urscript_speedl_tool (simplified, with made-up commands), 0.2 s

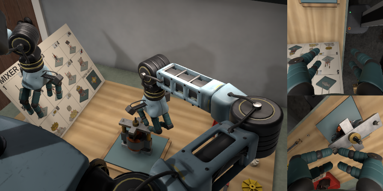R 23 638 613, 0 100 0, -52 0 85, 10, tips 19 -13 108, 19 13 109, -19 13 109, -19 -13 109. L -314 565 653, 1 100 0, -39 1 -92, 74, tips 18 45 131, 19 -45 131, -19 -45 131, -19 45 131. Base. Camera 780, -1 64 77, 100 1 0

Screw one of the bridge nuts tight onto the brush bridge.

right: speedl(in_tool([0.000, 0.000, 0.000, 0.00, 0.00, 0.00]), a=5)
right: rq_move(253)
right: set_thumb([0.000, 0.020, 0.000])
right: set_index([0.000, -0.025, 0.000])
right: set_middle([0.000, -0.025, 0.002])
right: set_ring([0.000, 0.026, -0.001])
left: speedl(in_tool([0.000, 0.000, 0.000, 0.00, 0.00, 0.00]), a=5)
left: rq_move(85)
left: set_thumb([0.000, 0.000, 0.000])
left: set_index([0.000, 0.000, 0.000])
left: set_middle([0.000, 0.000, 0.000])
left: set_ring([0.000, 0.000, 0.000])
set_base([0.000, 0.000, 0.00])
